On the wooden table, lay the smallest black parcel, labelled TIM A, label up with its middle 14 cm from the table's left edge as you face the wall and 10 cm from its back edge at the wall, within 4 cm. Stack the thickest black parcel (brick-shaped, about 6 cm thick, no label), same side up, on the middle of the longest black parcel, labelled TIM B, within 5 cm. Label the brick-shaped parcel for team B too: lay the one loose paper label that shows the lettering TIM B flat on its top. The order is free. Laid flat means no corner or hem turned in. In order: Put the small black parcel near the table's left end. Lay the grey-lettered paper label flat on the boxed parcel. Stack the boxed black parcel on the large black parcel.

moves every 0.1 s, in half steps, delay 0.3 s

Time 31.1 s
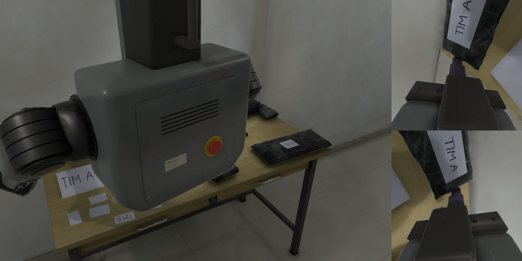C529 R378685560462578549459438567000e480622500 L346685537466577554548563440000e385625422

R481518486 L515518514
R482508487 L518506513
hold
L519500512
hold
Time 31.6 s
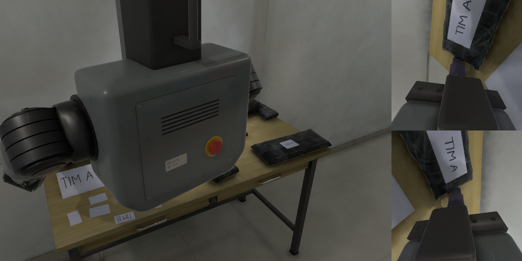C529 R379696560462578550460438567000e475621496 L346696537466577554548564440000e388625426

hold
R490498489 L515498507
R497496493 L508496503
R508488503 L496490495
R517478511 L483478489
R521458515 L476456485
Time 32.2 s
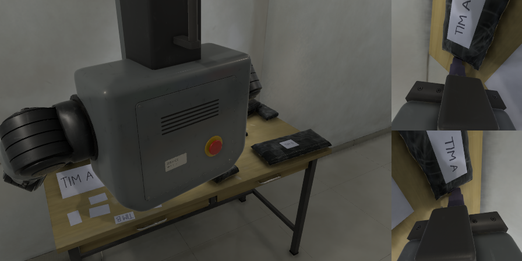C529 R379696560461578550460437567000e477622497 L346696537467577555548564439000e388625425

R518438513500500500510 L481436486500500500510
R513430506498500499507 L487428487499498497508
R513434498498498499509 L492434486499494494515
R515452488497498498500 L502454478499488490500
R517476476495498497512 L509476466498480485515
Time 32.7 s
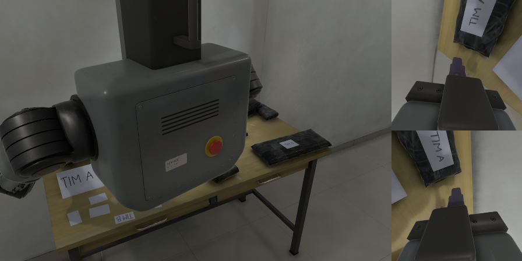C529 R383683562460578549459438567000e487625503 L342683534468577555548564440000e381626418

R520492468493496496500 L512492458497476482500
R520498463493496496504 L513500456498474480527
R520502463492496497500 L515502457498472480500
R520502463492496497505 L516502456497472479509
R520502463493496496500 L514502455497472479500
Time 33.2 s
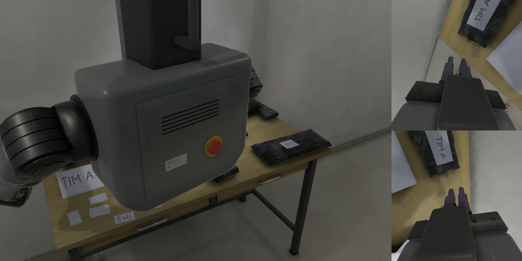C529 R388676556461581544456442568016e494629503 L344676524470582548567555450033e382631412

R520502463493496496504 L515502457497472479508
R520502463493496496500 L515502457497472479500
R520502463493496496504 L516502456498472480509
R519500462492494497500 L516502456498472480500
R520500460492494497505 L516502456497472479509
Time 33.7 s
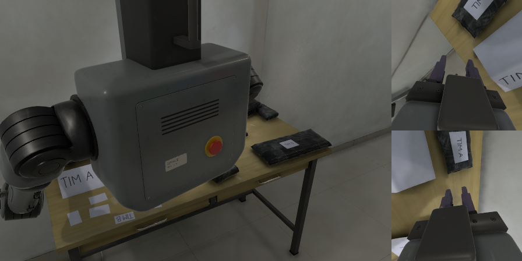C529 R394677546462585537451448570025e498636498 L348677512475589539587538470050e390638410

R521502462493496496500 L516502458497472479500
R520502463493496496504 L516502458497472479508
R519502462493496496500 L516500456497474479500
R519502462493496496500 L516500456495474481504
R519500465495496497500 L516500458497474482500
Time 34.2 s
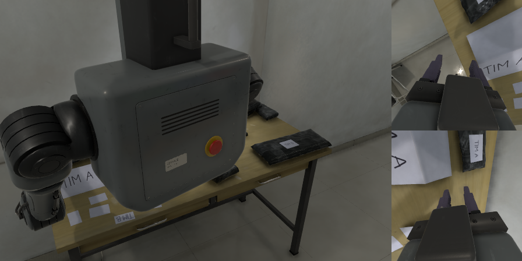C529 R400677535463588529447454571038e500642491 L352677500484594531598519494076e403644410

R520500468495496497500 L514502462497474482500
R516502474495498497500 L511500471497480486500
R508502484497500498503 L506500483498488492500
L503500492
L501500498
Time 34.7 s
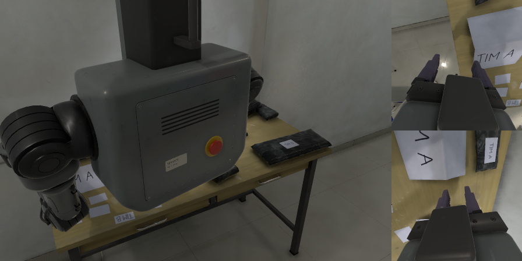C529 R405677526465591524443459572038e499646481 L356677489493596526599502517080e415647412

L500500500500500500500
hold
hold
hold
R500496500 L502496501
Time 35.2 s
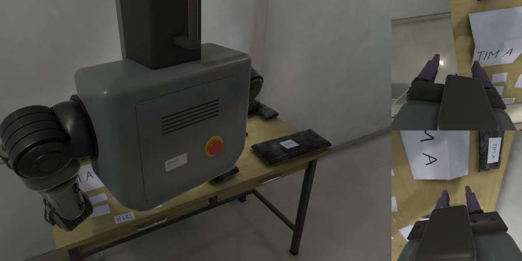C529 R405677525465591523443460572041e499647480 L356677488494596526598501519080e417647413

R500488500e499490494 L500488500e500488500
R500476500e502476497 L499476502e499474497
R500464500e502462501 L499464502e499462497
R500454500e497458498 L500454500e502458501
R500448500e493458493 L500448500e502456504
R500452500e494458494 L500450500e501456506
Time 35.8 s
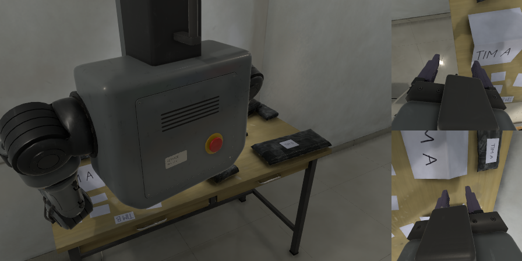C529 R405673525465591523443460572041e499642479 L356673488494596526598501519080e417642413

R500458500e498458499 L500456500e501458503
R500460500e500460500 L500460500e500460500
R500460500e500460500 L500462500e500460500
R501460498e500460500 L500460500e500460500
R500460500e500460500 L500460500e500460500
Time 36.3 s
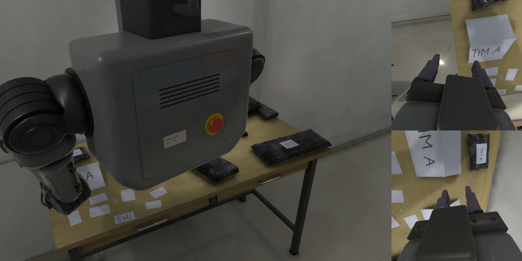C529 R405660525465591523443460572041e497630478 L356660488494596526598501519080e417630413

R500460500e500460500 L500460500e500460500
R500462500e502460501 L500462500e499460497
R500460500e500458500 L500460500e498460499
R500460500e500458500 L500460500e500460500
R500462500e502460501 L500462500e500460500
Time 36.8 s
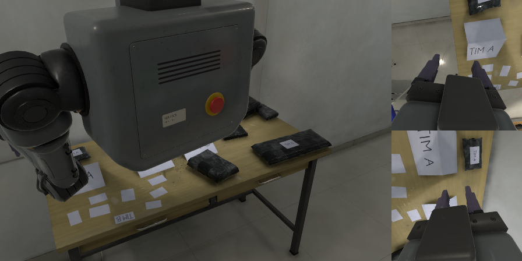C529 R405649525465591523443460572041e497619478 L356649488494596526598501519080e417619413

R500466500e504460505 L500466500e499462497
R502476501e509462508 L500476500e497466493
R500488500e506478506 L500488500e499480494
hold
hold
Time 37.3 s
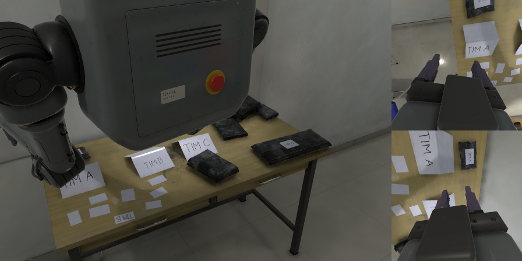C529 R405639525465591523443460572041e498608479 L356639488494596526598501519080e417608413

hold
hold
hold
B496498501
B489492504
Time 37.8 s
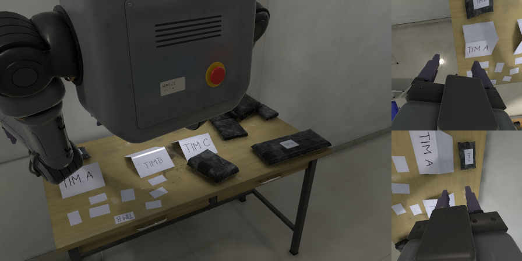C529 R405638525465591523443460572041e499608479 L356638488494596526598501519080e417608412

B480485508
B471478512
B463473516
B457468518
B452464520
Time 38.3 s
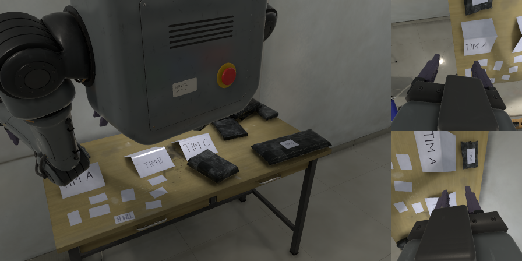C529 R411638521465591522441460571041e506608477 L364638483494596526598501521080e426608408

B449462521
B449462521
B450462521
B452464520
B457468518
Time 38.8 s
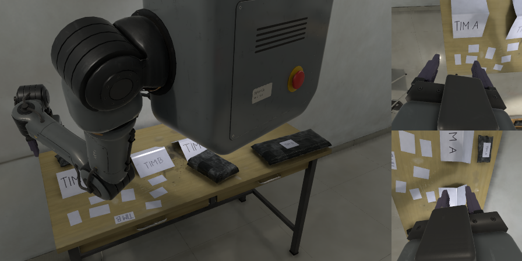C529 R435638506463591519436460566041e533608470 L390638465492596525596500528080e458608396

B463472515
B470478512
B478484509
B487491506
hold
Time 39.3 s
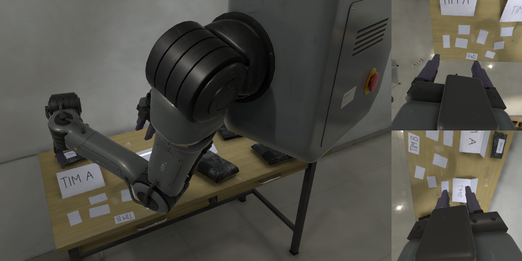C529 R456638496462591517432460562041e555608466 L414638452490596525594500535080e485608387

hold
hold
hold
hold
hold
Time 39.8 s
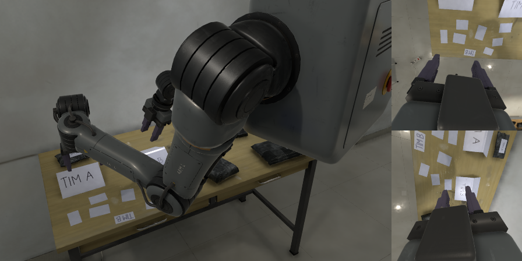C529 R458638495462591517432460561041e558608466 L416638450490596525593501536080e489608386

hold
L506514502499500499500
L513530503496500499500
L522554506493498496500
L529572510490498496500
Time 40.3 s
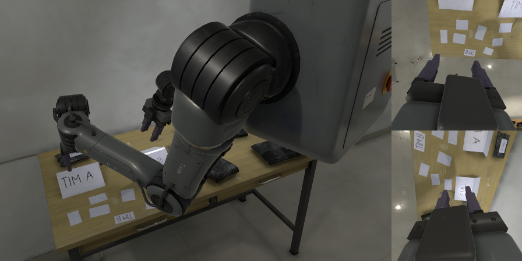C529 R458638495462591517431460561041e558608466 L417639450490597524593500536080e489608385

L535582512490498496500
L538586512488498495500
L539590513488500495500
L536588513488500495500
L538586512488498495500
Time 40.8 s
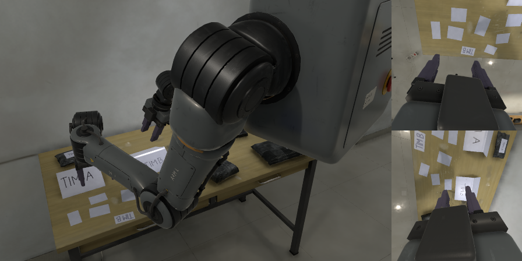C529 R458638495462591517431460561041e559608466 L425659453494599515593500537080e486610378

L538586512488498495500
L535584512491498495500
L530578511491498495500
L523568507
L513554506496500499500
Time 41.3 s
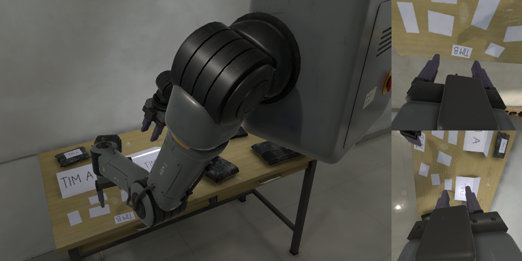C529 R458638495462591517432460561041e559608466 L435683456498600503592500539080e481608380

L507536501
L501518501
L500508500
hold
hold
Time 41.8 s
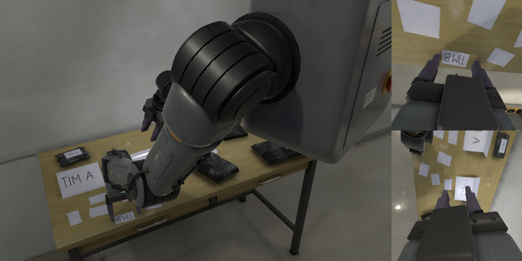C529 R458638495462591517432460561041e559608466 L439696457500600499592500539080e478604386

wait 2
L497502500
L496504502501502501500
L497504503
L500506500
L500506500
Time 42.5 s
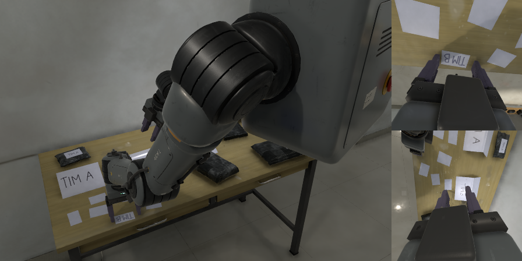C529 R458638495462591517431460561041e559608466 L439697457500600500592500539080e478603387

L500506500
L500506500
L500506500
L500500500
hold
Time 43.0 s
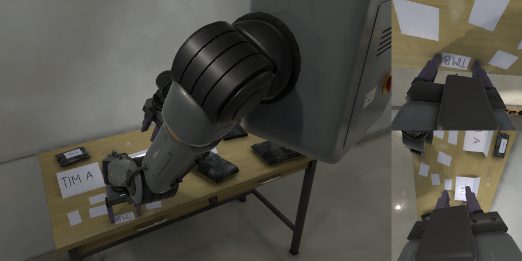C529 R458638495462591517432460561041e559608466 L438698458499600500593500538080e477603387

hold
L500500500500500500500
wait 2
L503500503
L507502504
L516502506
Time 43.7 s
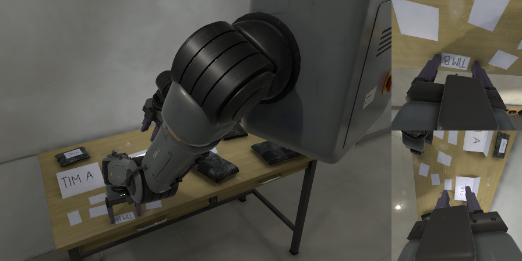C529 R458638495462591517432460561041e559608466 L439698458500600500593500538080e477603387

L522502509
hold
L517502507
L509498502
L500496497501500499460
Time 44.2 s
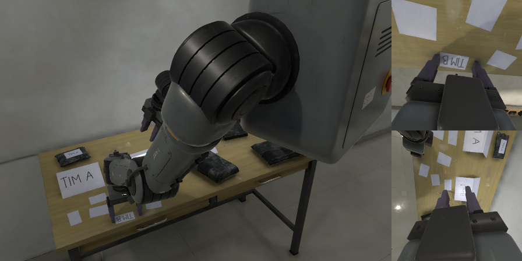C529 R458638494462591517432460561041e558608466 L440698459499600500592501538080e479603388

L478496489501500499460
L459498483500500500460
L451498483
L458500484500500500460
L477500490500500500460
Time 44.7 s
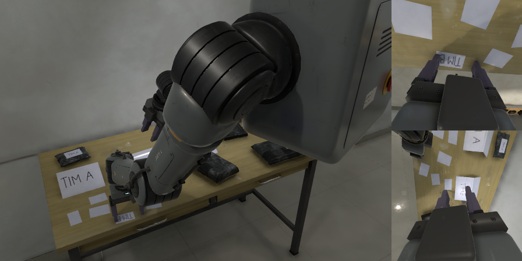C529 R459638495462591517431460561041e559608466 L439697458500600501593500538080e477603387

L494500498500500500469
hold
hold
hold
hold
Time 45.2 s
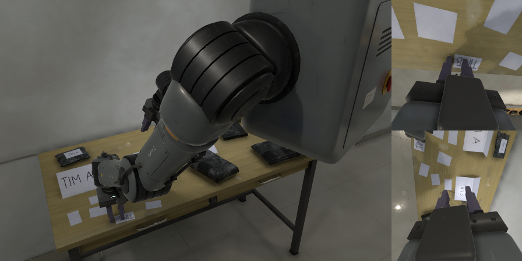C529 R458638495462591517432460561041e559608466 L432697455500600500593500538016e474601387

L501500501500500500515
L504498501500500500535
L509498502
L513498503499500499540
L516500506500500497540
L517500507501500499539
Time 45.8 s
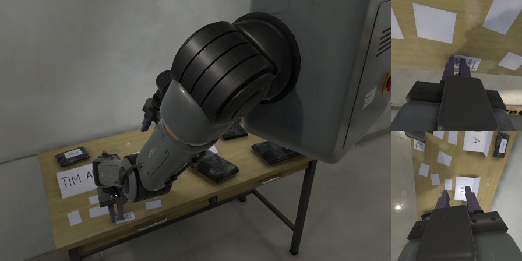C529 R458638495462591517432460561041e559608466 L432697455500600501593500538020e475602387

L517500507
L519500506
L512500505499498499500
L507500504
L503498503500500500500
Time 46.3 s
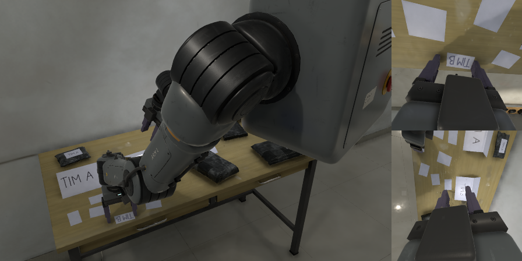C529 R458638495462591517431460561041e559608466 L437697457501600501593499538081e477603387

hold
hold
hold
L497500500
L497502500
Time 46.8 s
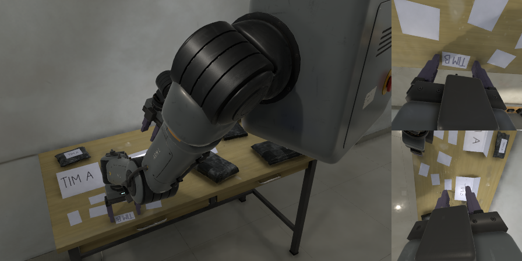C529 R458638495462591517431460561041e559608466 L439697458501600500592499539081e478603387

L500504500
L500506500
L500506500
L500506500
L500506500
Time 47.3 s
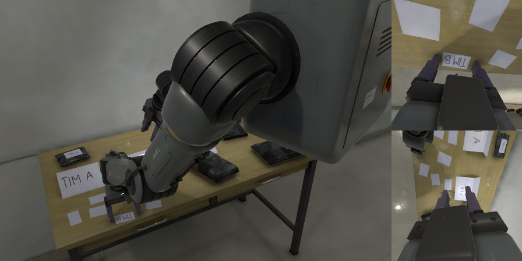C529 R458638495462591517431460561041e559608466 L438698458501600500592499538081e477602388

L500500500
hold
hold
hold
hold
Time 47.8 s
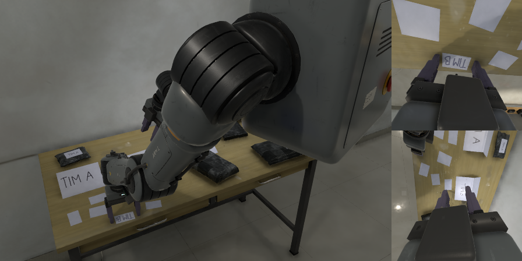C529 R458638495462591517432460561041e559608466 L438698458501600500592499539081e477602388

hold
L504502501
L507502501
L509502502
L510502504
L512502505
L513502503
L514502505
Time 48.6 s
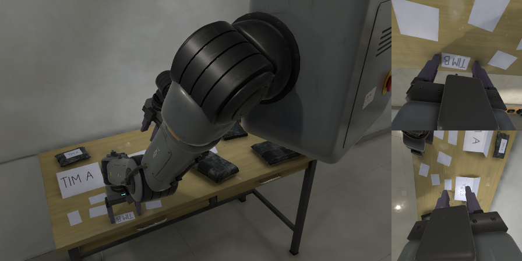C529 R458638495462591517432460561041e559608466 L439698458501600500592499539081e478602388

L519502506
hold
L514500505
L514498505
L507494504500502497460
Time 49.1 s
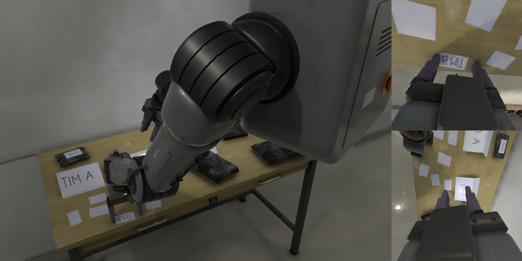C529 R458638495462591517432460561041e559608466 L440698458500600500592500539082e478603388

L484494494500500500460
L461498484501500501460
L451498480500500500500
L456498483500500500460
L478500491500500500460
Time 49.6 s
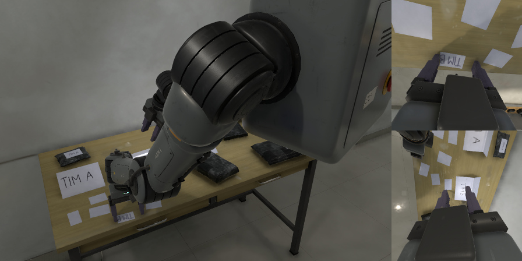C529 R459638495462591517431460561041e559608466 L439697458500600500592500538080e477603387

L494500498500500500472
L500500500
hold
hold
L500504500
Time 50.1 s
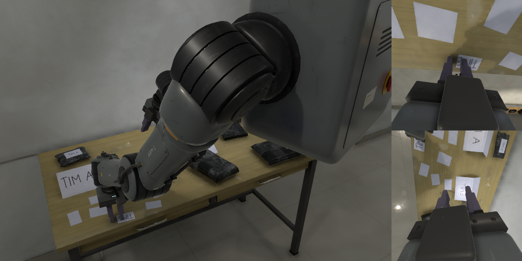C529 R458638495462591517431460561041e559608466 L432697455500600500592500538016e474601388

L501506499
hold
hold
L500502500500500500484
hold
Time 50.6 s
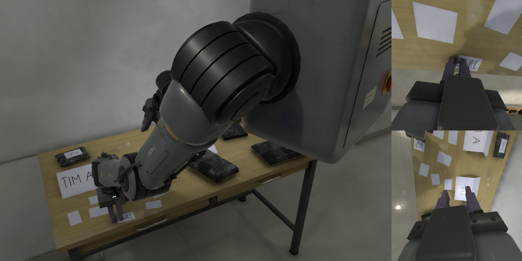C529 R458638495462591517431460561041e559608466 L432698455500600500592500538016e474601388

hold
hold
hold
hold
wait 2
L499498499
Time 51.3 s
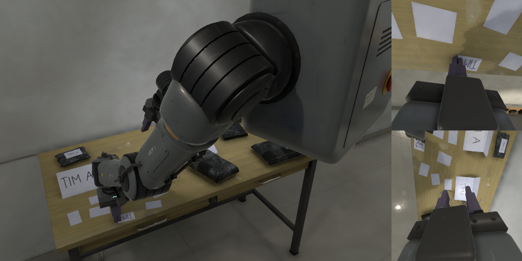C529 R458638495462591517431460561041e559608466 L432698455501600500592499538002e474601388

L501494499
L507486501
L513478503
L519470506
L523466507
L526462510
L525458511
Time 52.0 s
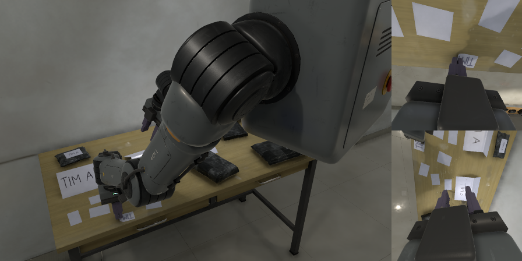C529 R458638495462591517431460561041e559608466 L435693456500600500592500538002e477604385

L525454511
L520452510
L515458508
L510468504
L504484501
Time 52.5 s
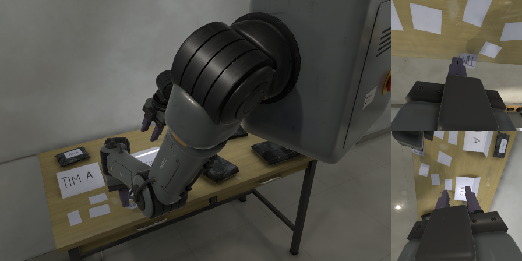C529 R458638495462591517431460561041e559608466 L441681459500600500592500538002e483608382

hold
hold
hold
hold
B500496498
B501488494
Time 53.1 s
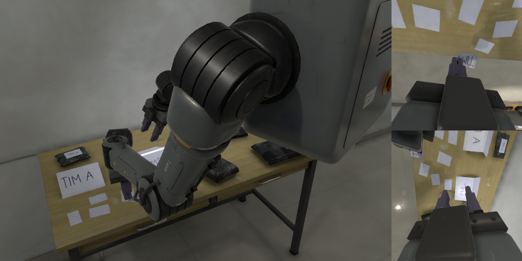C529 R458638495462591517432460561041e559608466 L442677459500600500592500538002e485608382

B503477490
L505500507500500500500 B504466485
B504457481
B504450477
B505444474
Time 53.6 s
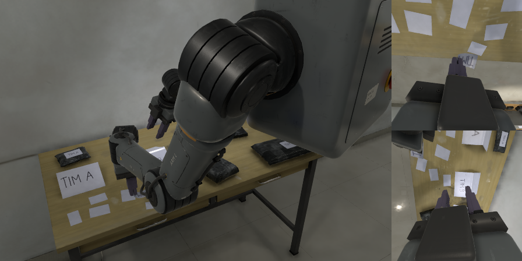C529 R466638505462591518433460563041e566608473 L449677469500600500593500536002e490608392

B506439472
B506435471
B506434470
B505434470
B505435471
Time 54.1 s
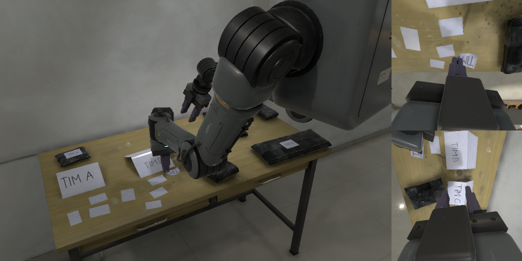C529 R498638539464591522440460569041e594608497 L478677505500600500597500526002e510608423

B505439472
B505444474
B505451477
B504458481
B503467485
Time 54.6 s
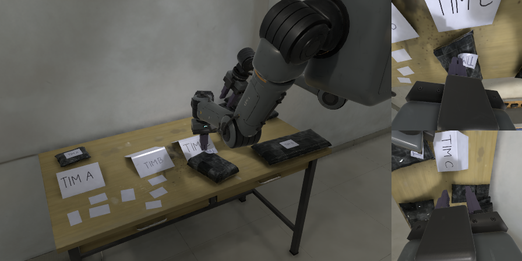C529 R537638571467591525448460575041e628608519 L513677541500600500599500515002e536608456

B502476489
B502487494
hold
hold
hold
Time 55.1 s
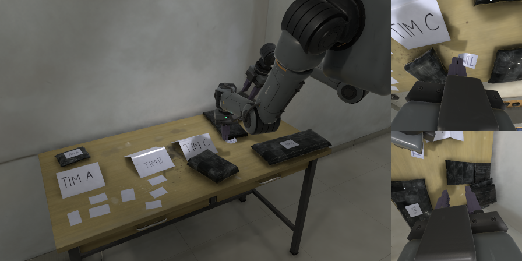C529 R557638585468591527452460578041e644608529 L532677556500600500599500510002e549608470

hold
hold
hold
hold
R494510489497498501500 L495500491500496500500
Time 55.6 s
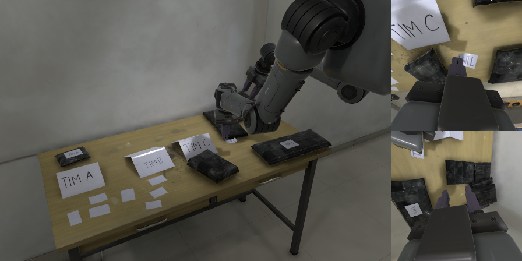C529 R556638585468591527452460578041e644608529 L531677556500600500599500510002e549608470

R488522474495498502500 L490500480500490500500
R475540453490496502500 L481500465500482500500
R467556438487492505500 L476500451500476500500
R462564429484492506500 L471498444500472500500
R462566425484492506500 L470498442500470500500
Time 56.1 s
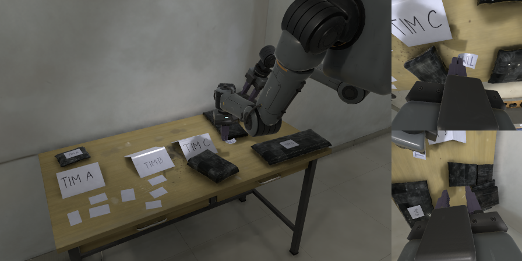C529 R553643580467592523451463579041e644608527 L528677552500600500598500518002e550610466

R459566423484490506500 L469498444500470500500
R460566424484490506500 L469498444500472500500
R460564424484492506500 L470498442497472501500
R462566425484492506500 L470498442497470501500
R461566427484492506500 L470500446500470500500
